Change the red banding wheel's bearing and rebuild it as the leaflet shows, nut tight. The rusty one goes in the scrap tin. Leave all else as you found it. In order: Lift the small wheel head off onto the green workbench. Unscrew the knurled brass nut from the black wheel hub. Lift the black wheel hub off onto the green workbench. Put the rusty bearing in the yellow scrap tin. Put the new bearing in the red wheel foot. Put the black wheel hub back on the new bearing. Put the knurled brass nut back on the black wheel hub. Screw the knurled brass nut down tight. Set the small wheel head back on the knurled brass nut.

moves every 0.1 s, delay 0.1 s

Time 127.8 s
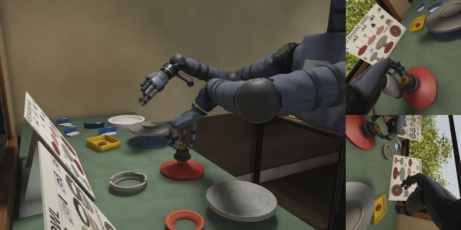C514 R470554529433574505485493401053t515513624i524581625m506580625r490540566l478539559e570542586 L507583476500600501600500501036t515479625i523428625m506428625r490460566l478461559e543528396

L501500500498465500500
hold
hold
hold
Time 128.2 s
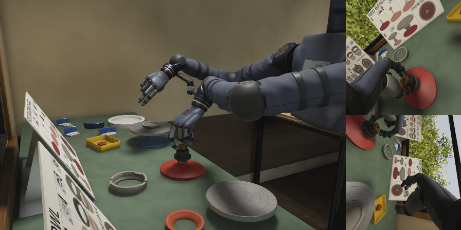C514 R470554530433574505485493401053t515513624i524581625m506580625r490540566l478539559e570542586 L507582477500600500587500550036t515479625i523428625m506428625r490460566l478461559e543531409

hold
hold
Lt500494500i500505500m500505500
L501500500
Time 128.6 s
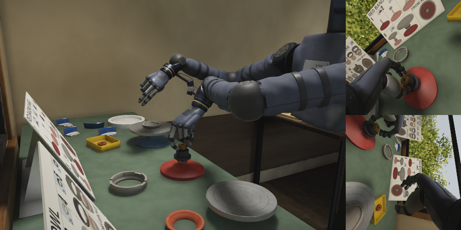C514 R470554529433574505485493401053t515513624i524581625m506580625r490540566l478539559e570542586 L507583476500600500587500550036t515479625i523428625m506428625r490460566l478461559e543531409

Lt500494500i500505500
L500500500501501500500t500494500i500505500m500505500
L500500500500502500500t500500499i500505500m500505500
L500500500500504500500t500498499i500501500m500501500
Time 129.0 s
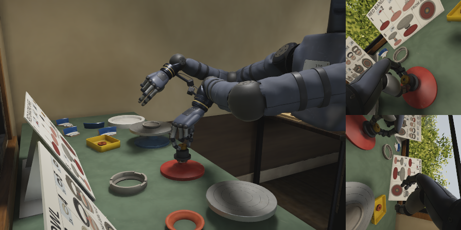C514 R470554529433574505485493401053t515513624i524581625m506580625r490540566l478539559e570542586 L507583476500600500587500549026t515474625i524433626m506433625r490460566l478461559e543531409

L500500500500513500500t501491498i500503499m500502499r500500499
L501500500500525500500t502484496i499505498m500504498r500500497l501500497
L501500500500537500500t502481495i499508498m500507497e500490466
L500499499501547500500t501483495i499508498r500500497
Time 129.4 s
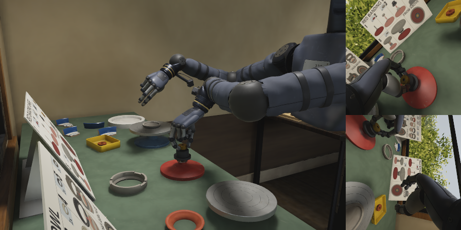C514 R470554530433574505485493401053t515513624i524581625m506580625r490540566l478539559e570542586 L507583476500600499595500531023t516472624i524434625m506434625r490460565l478461559e543530404

L499499499501551499500i499509498m500509497r500500497l501499498e505490456
L499499500500552500500t500483495l501499498
L500499500501549500500r500500497l500500498e506490470
L500500500501545500500m499507497r500500497l500500498e504484479
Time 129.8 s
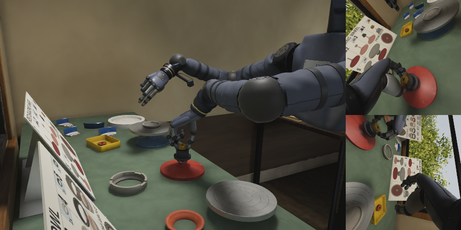C514 R470554529433574505485493401053t515513624i524581625m506580625r490540566l478539559e570542586 L507583476500600499592499460022t516471624i524435625m507434625r490460561l479460555e545526387

L500500500501541499500
L500499500501538500500m500508497r500499497l500499498
L500499501501535500500
L500499501501535500500
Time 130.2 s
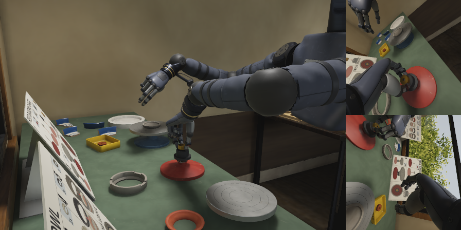C514 R470554529433574505485493401053t515513624i524581625m506580625r490540566l478539559e570542586 L507583476500600499551499414022t515471624i524435625m506434625r490460558l479460553e546521381

L500499501501537500500r499499499l500499499e498513511
L500499501500538500500
L500499501500543500500
L500499501500549500500t500483495r500498499e494509539
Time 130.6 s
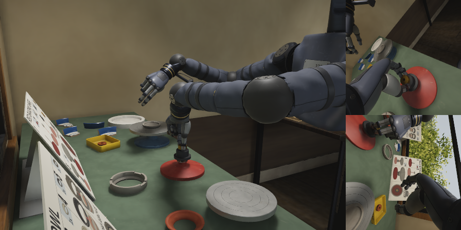C514 R470554529433574505485493401053t515513624i524581625m506580625r490540566l478539559e570542586 L507583476500600500500500400022t516471624i524435625m507434625r490459557l478458551e545526385

L500499501500552500500
L500499501500552500500
L501499501499551500500
L501500501499549500500
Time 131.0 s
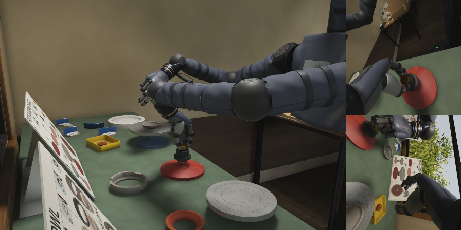C514 R470554529433574505484493401053t515513624i524581625m506580625r490540566l478539559e570542586 L507583476500600501433500426022t516472624i524435626m507435625r490457556l478458551e543528405

L501499501499536500500
L502499501499517500500
hold
L501499500
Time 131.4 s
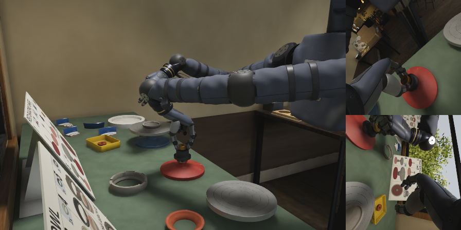C514 R470554530433574505485493401053t515513624i524581625m506580625r490540566l478539559e570542586 L507583476500600501405501468022t517472624i524435626m507435625r490457556l478458551e544526426

Lt498482495m499506498
Lt498483495
Lt499492498i499503499m500503499
L501499500499498500500t501500500i500499500m501500500
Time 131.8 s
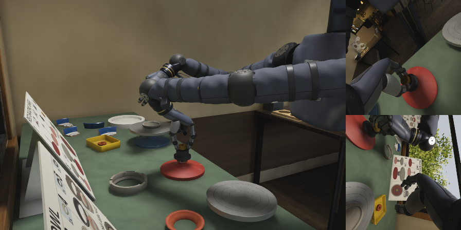C514 R470554529433574505485493401053t515513624i524581625m506580625r490540566l478539559e570542586 L507583476500600501405500468022t516472624i524435625m506435625r490457556l478458551e545526427

L501499501499492500500t500502500i500498500m501498500
L501499500499485500500t500502500i500497500m500497500e495500476
L500500499500473500500t500503500i500496500m500496500
L500500498500458501500t499504500i500494500m500495500r500502502l500501502
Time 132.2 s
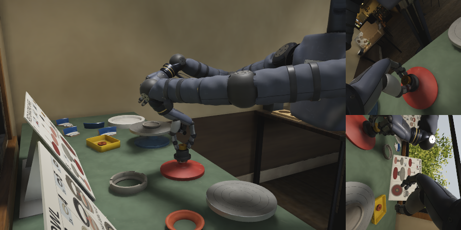C514 R470554530433574505485493401053t515513624i524581625m506580625r490540566l478539559e570542586 L507583477500600500409500458027t516475625i524433626m507433625r490457556l478458551e544526422

L500500498500449500500i500496500m500496500r500503504l501502503e500506431
L501499498500446500500r500502507l501502506
L501499500501448500500r500500505l500500504
L501499501501453500500t499500500r500500503l500500502e506485459
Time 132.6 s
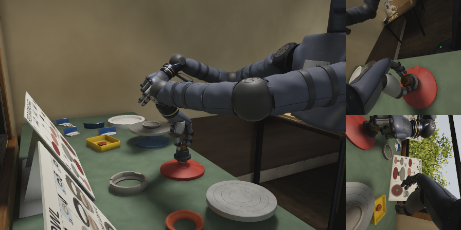C514 R470554529433574505485493401053t515513624i524581625m506580625r490540566l478539559e570542586 L507583476500600499457499410036t516479625i524428626m507428625r490460560l479460554e543528396

L500500500501458500500r500500502l500500502
L500500499500462501500r500500502e502472482
L500501499500465501500r500500502
Re499500500 L500500500501467500500r500500502l500500501e501483495
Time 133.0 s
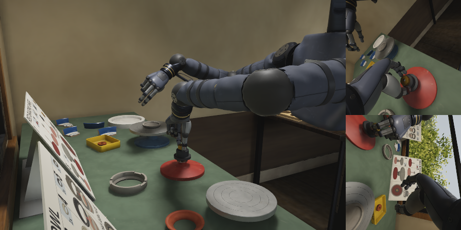C514 R470554529433574505485493401053t515513624i524581625m506580625r490540566l478539559e571542586 L507583476500600499520499402036t515479625i524428626m506428625r490459564l478460558e545520383

L501500500501466499500e502508495
L501500500500464500500e502525499
L499499500500460501500l501500501e500525507
L499499501500455501500
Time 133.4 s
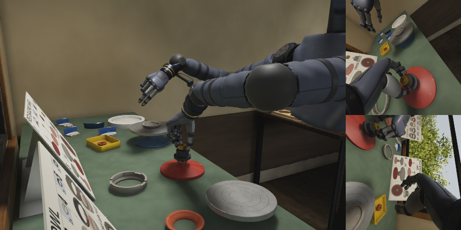C514 R470554529433574505485493401053t515513624i524581625m506580625r490540566l478539559e570542586 L508583476501600500565499424036t515479625i524428626m506428625r490459566l478460559e546520381

L500500501500449500500
L500500501499446500500e493509539
L500500500499445500500
L500500500499445500500e496508550
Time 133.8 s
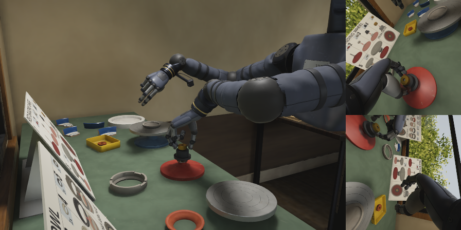C514 R470554529433574505485493401053t515513624i524581625m506580625r490540566l478539559e570542586 L507583476500600501599500486036t515479625i524428626m506428625r490459566l479460560e544527392

L500500500499448500500
L501500500498466500500
L502500500498486499500
L501500499499497499500
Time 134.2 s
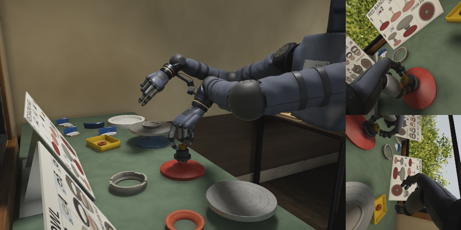C514 R470554530433574505484493401053t515513624i524581625m506580625r490540566l478539559e570542586 L507583477499600501585500552036t515479625i524428626m506428625r490459566l479460560e543530410

hold
hold
hold
Lt500493500i500506500m500505500
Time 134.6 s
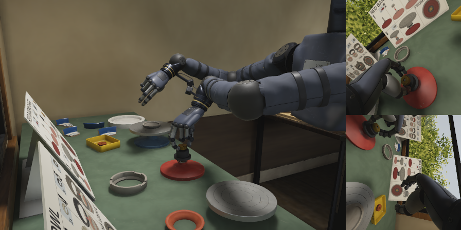C514 R470554529433574505485493401053t515513624i524581625m506580625r490540566l478539559e570542586 L507582476500600500584500554036t515479625i524428626m506428625r490459566l479460560e543531411

hold
L500500499500501500500t500493500i500506500m500505500
Lt500494500i500506500m500505500
L500500500500502500500t500499500i500501500m500505500
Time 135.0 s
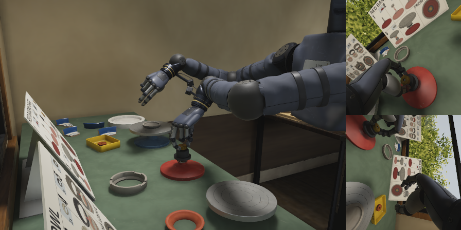C514 R470554529433574505485493401053t515513624i524581625m506580625r490540566l478539559e570542586 L507583476500600500584500554026t515474625i524433626m506432625r490459566l479460560e543531411

L500500500500505500500t500495498i499503499m500501499
L501501500500514500500t501488497i499505498m500504498r500500498l500500498
L501500500500524500500t501482495i498509498m499506497r500500497
L500500499501537500500t501481494i499510497m499508497l500500497e499489466
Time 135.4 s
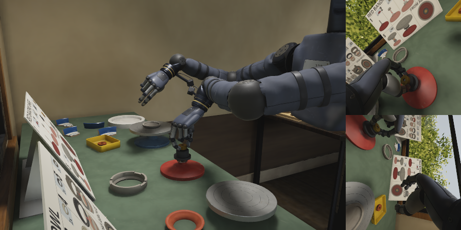C514 R470554529433574505485493401053t515513624i524581625m506580625r490540566l478539559e570542586 L507583476500600499589500545024t515473625i524434626m506434625r490459566l479460559e543530408

L500500499501547500500r500500497
L500500499500552500500r500500497l501500498
L500500500500553500500l501499498e507492459
L500499500501549499500t500483495r500500497l501499498
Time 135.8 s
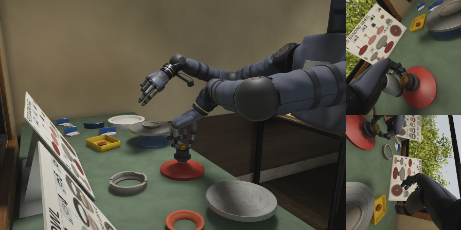C514 R470554529433574505485493401053t515513624i524581625m506580625r490540566l478539559e570542586 L508583476500600499598500482021t516471624i524435625m505434625r490459562l479460556e544526392

L500499500501546499500e505485476
L500500500501542500500m501508497r500499497l500500498
L500499500501538500500
L499499500501536500500r500499497l500500498
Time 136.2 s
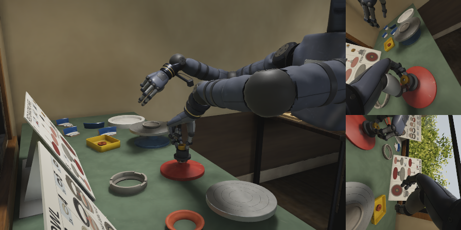C514 R470554529433574505485493401053t515513624i524581625m506580625r490540566l478539559e570542586 L508583476500600499564499423021t515471624i525435625m505434625r490459559l479459554e546521382

L499499501501536500500
L500499501501536500500e498511510
L500499501500537500500t500482495r499499499l500499499
L500499501500541500500
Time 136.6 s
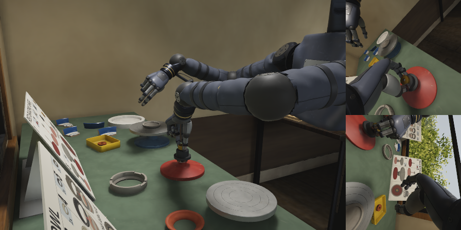C514 R470554529433574505485493401053t515513624i524581625m506580625r490540566l478539559e570542586 L507583476500600500517500401022t516472624i525435625m506434625r490458557l479459552e546524383

L500499501500547500500e493512538
L500499501500551500500
L500499501500552500500
L501499501499552500500e497493567
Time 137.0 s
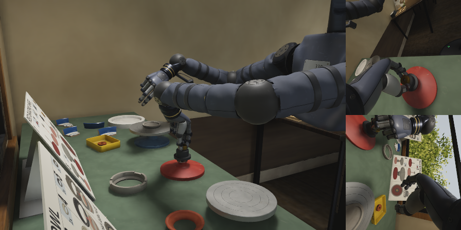C514 R470554529433574505485493401053t515513624i524581625m506580625r490540566l478539559e570542586 L507583476500600500452500412022t516472624i525435625m506434625r490458556l478458551e543529397

L501500501499551500500
L501499501499540500500
L501499501499521499500
hold
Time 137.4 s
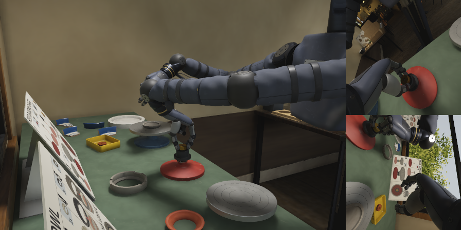C514 R470554529433574505484493401053t515513624i524581625m506580625r490540566l478539559e570542586 L507583476500600501407500463021t516472624i525435625m507435625r490458556l478458551e544526424

L502499500
hold
hold
L501499501499499500500t499490498i499505499m500504499
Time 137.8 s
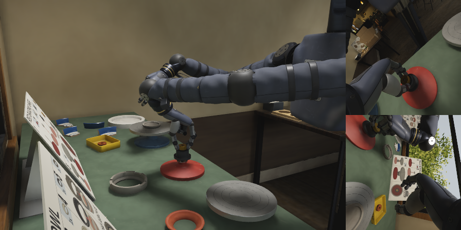C514 R470554529433574505485493401053t515513624i524581625m506580625r490540566l478539559e570542586 L507583476500600501405501468022t516472625i525435625m507435625r490458556l478458551e545526427

L501499501499496500500t500499500i500501500m500501500
L502499500499490500500t500501500i500499500m500499500
L501499500499482500500t500502500i500497500m500497500e495502469
L500500500499467500500t500502500i500496500m500496500
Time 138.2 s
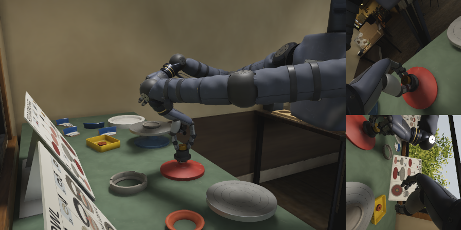C514 R470554529433574505485493401053t515513624i524581625m506580625r490540566l478539559e570542586 L507583476500600500409500458025t516475625i525434625m507434625r490458556l478458551e544526424

L500500499500454500500t500505499i500494500m500494500r500501502l500501501e497506435
L501500498500448500500i499496500m500496500r500501504
L501499498500448500500t499503499i499497500l501502505
L501500499501451500500r500501507l501501503e507494450
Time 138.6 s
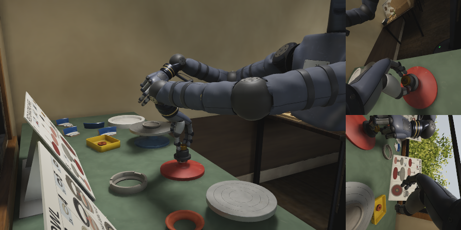C514 R470554529433574505485493401053t515513624i524581625m506580625r490540566l478539559e570542586 L507583476500600499454499411036t516479624i525429625m507428625r490459559l478459552e543528400

L501500500501454500500t499499500e505480462
L501500500500458500500r500501505l500500502
L500499500500463501500
L500500499501466501500
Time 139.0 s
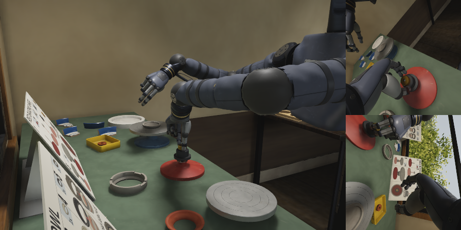C514 R470554529433574505485493401053t515513624i524581625m506580625r490540566l478539559e570542586 L507583476500600499518499402036t515479624i524428625m507428625r490460565l478460556e545521384

Re500500500 L501500500501467500500l500500502e501487496
L501500500500466499500e501510499
L500500500500465500500e502527499
L499500500500461501500l501500501e501532507
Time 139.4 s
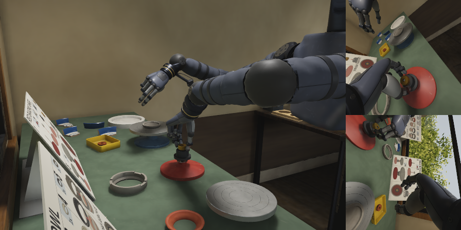C514 R470554529433574505485493401053t515513624i524581625m506580625r490540566l478539559e571541586 L508583476501600500563499422035t515479624i524428625m507428625r490460566l478461558e545517382

L499500500500454500500l501500501
L500499501500449500500
L500500501499447500500e493509540
L500500501499447500500
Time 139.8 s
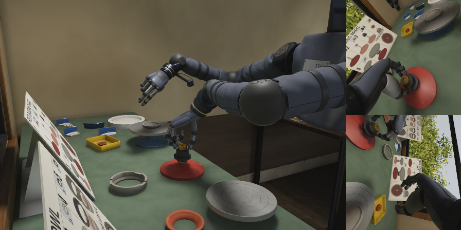C514 R470554529433574505485493401053t515513624i524581625m506580625r490540566l478539559e570542586 L507583476501600501598500479035t515479624i524428625m507428625r490460566l479461559e545527388

L500500500499447500500e497510548
L501501499498457500500e498502541
L501500499498477500500
hold
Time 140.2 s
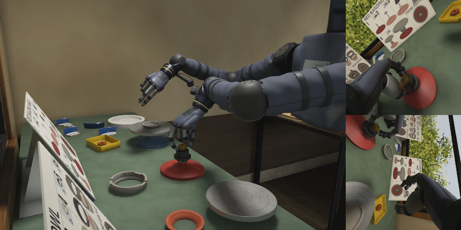C514 R470554530433574505484493401053t515513624i524581625m506580625r490540566l478539559e570542586 L507583476500600500590500545035t515479624i524428625m507428625r490460566l479461559e543530406

hold
hold
hold
Lt500497500i500504500m500503500
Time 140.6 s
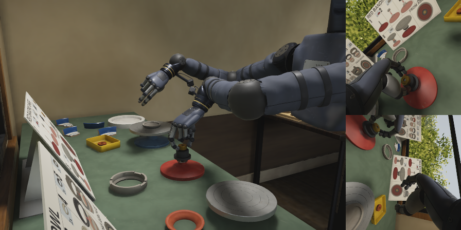C514 R470554529433574505485493401053t515513624i524581625m506580625r490540566l478539559e570542586 L507583476500600500589500547035t515479624i524428625m507428625r490460566l479461559e543530408

Lt500496500i500505500m500505500
L500500500t500496500i500505500
L500500500500501500500t500496500i500505500m500505500
L500500500500502500500t500497500i500505500m500505500
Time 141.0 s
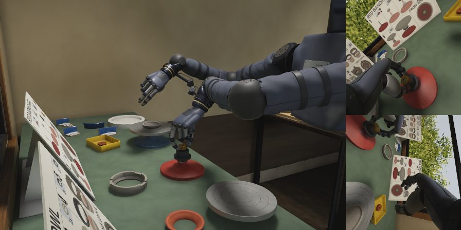C514 R470554529433574505485493401053t515513624i524581625m506580625r490540566l478539559e570542586 L507583476500600500589500546027t515475624i524433625m507433625r490460566l479461559e543530408

L500500500500505500500t500499500i500503500m499500500
L501500500500514499500t500495499i499503499m500502499
L501500500501524499500t501488497i499505498m500504498r500500497l500500498
L500500500501537500500t501486496i498507497m500507497e501491465
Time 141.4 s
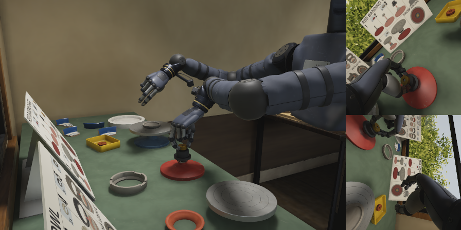C514 R470554530433574505485493401053t515513624i524581625m506580625r490540566l478539559e570542586 L507583476501600499595500532024t515473624i524435626m506434625r490460566l479461559e543529406

L501500500501546500500l501500497
L501499499500550500500t500485496i499507498m500507498r500500497e505489458
L500499500500551500500t500485496i499509498m500508498l501499498
L500499500501548500500r500500497l500500498
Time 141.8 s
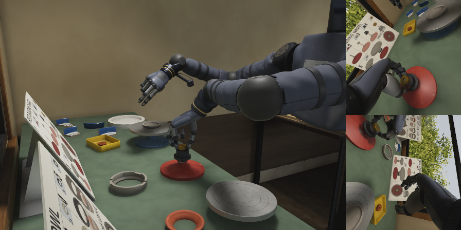C514 R470554529433574505485493401053t515513624i524581625m506580625r490540566l478539559e570542586 L507583476500600499594499466022t516472624i524435625m506434625r490460562l479460556e544525390

L500500500501544500500r500500497l500500498e504485480
L500500500501540499500i499508498m500508497l500500498
L500499500501537499500r500499497l500499498
L500499500501535500500
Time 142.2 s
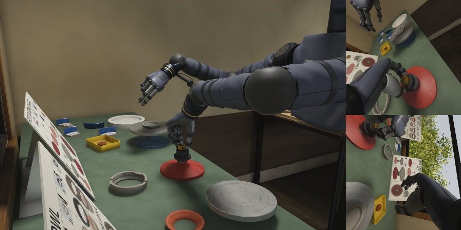C514 R470554529433574505485493401053t515513624i524581625m506580625r490540566l478539559e570542586 L507583476501600499555499417022t516472624i524436625m506435625r490460559l479460553e546520382

L500499500501536500500
L500500500501538500500r500499499l500499498e498514512
L500500500500539500500
L500499500500543500500
